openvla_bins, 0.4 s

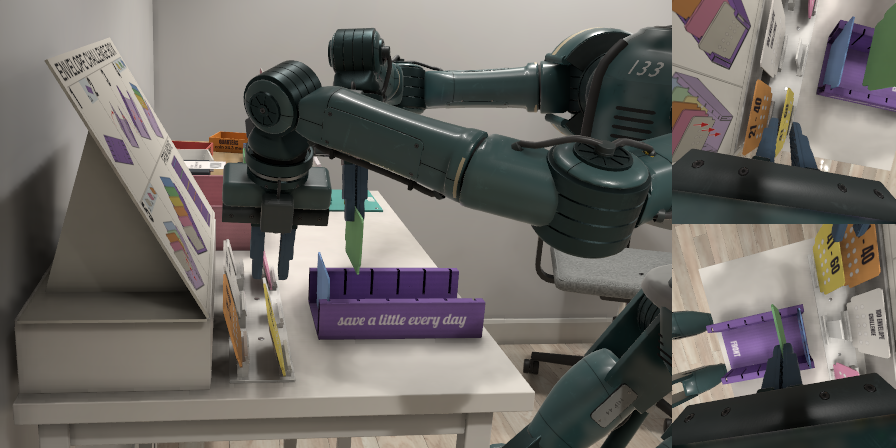R 24 -15 1041, -1 100 1, -99 -1 -15, 1. L -74 47 895, -11 82 56, 99 4 14, 18. Base. Camera 414, 4 -96 -27

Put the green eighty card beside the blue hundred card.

128 146 135 129 130 127 0 128 128 128 128 128 128 41 128 128 128
